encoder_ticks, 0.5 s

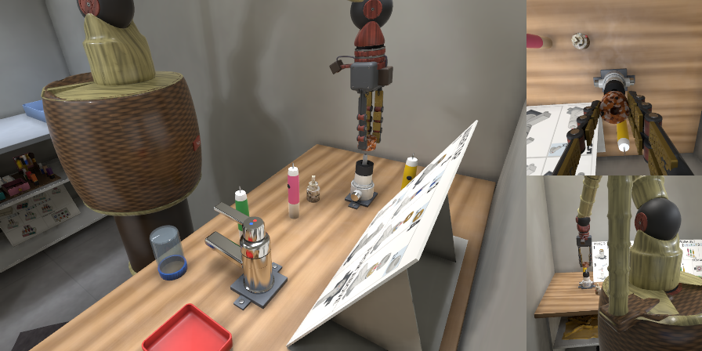R joints 8 33 30 79 -3 34 25, 668 -102 174, 6 -4 -100, 52 85 0, 41. Torso joints 417. Base. Camera 515 -840 477, -13 87 -48, 99 11 -6
2144,2422,2389,2949,2015,2440,2338,41,417,0,0,2048

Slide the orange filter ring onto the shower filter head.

2143,2457,2403,2934,2012,2405,2342,36,417,0,0,2048
